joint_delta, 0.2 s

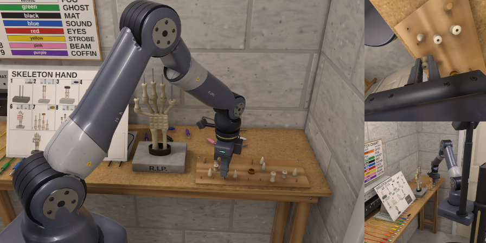R joints 34 48 83 0 49 -124, 465 -271 43, 0 0 -100, 100 0 0, 14. Torso joints 508. Base. Camera -329 -404 674, 82 28 -50, 31 -95 -1

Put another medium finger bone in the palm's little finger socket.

R495457494500549504486 B500500500
